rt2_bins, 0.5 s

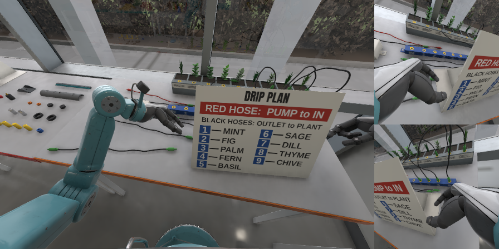R 409 -480 145, -21 83 -51, 87 -8 -49, 21, tips 15 22 124, 15 72 125, 7 44 74. L 458 26 138, -35 -78 -52, -88 8 47, 21, tips 15 -22 124, 15 -72 125, 6 -44 74. Base. Head 0 50. Camera 171 0 495, 64 0 -77, 0 -100 0

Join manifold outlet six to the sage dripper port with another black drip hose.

0 126 134 120 132 129 128 199 128 128 128 128 128 128 128 128 128 123 121 123 125 131 131 200 128 128 128 128 128 128 128 128 128 128 128 128 128 128
